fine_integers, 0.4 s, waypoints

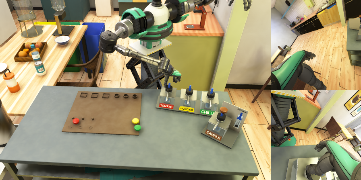R 385 -215 132, 1 0 -100, -9 100 0, 64, tips 25 11 125, 23 90 125, 6 90 125, -10 40 66, -22 39 59. L 378 402 464, 0 0 -100, -100 0 0, 96, tips 15 12 123, 21 -106 124, 4 -106 125, -13 -107 122, -28 -104 102. Base. Camera 1084 -1080 985, -59 49 -64, 65 76 -1
38525,-21501,13172,-1476,31290,27,6412,2536,1101,12471,2340,9043,12515,593,8984,12548,-953,4022,6578,-2158,3931,5927,37831,40209,46432,22206,-22196,37,9600,1508,1198,12309,2107,-10568,12422,399,-10623,12529,-1252,-10687,12155,-2813,-10440,10220,0,0,0

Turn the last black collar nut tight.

39936,-24788,12972,-1616,31258,108,7314,1317,255,12388,2433,9073,12598,590,8998,12550,-954,4029,6554,-2144,3901,5927,38041,39957,46441,22217,-22200,-1,9600,1508,1198,12309,2107,-10568,12423,399,-10623,12529,-1252,-10687,12155,-2812,-10440,10220,6,-36,-1
